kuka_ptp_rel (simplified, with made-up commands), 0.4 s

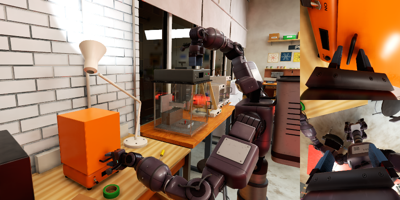R joints 154 37 -99 75 -26 100 -113, 382 74 642, 0 0 -100, 0 -100 0, 94. L joints 14 57 -7 92 -151 23 -61, 670 517 141, 97 2 -24, 24 0 97, 40. Torso joints 308. Camera -58 1181 632, 56 -81 -17, -82 -57 0

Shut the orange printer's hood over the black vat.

R: PTP_REL {A1 -0.08, A2 -0.04, A3 -0.03, A4 -0.09, A5 -0.04, A6 0.02, A7 -0.07}
L: PTP_REL {A1 -10.89, A2 2.46, A3 8.16, A4 12.21, A5 -0.44, A6 3.73, A7 2.87}
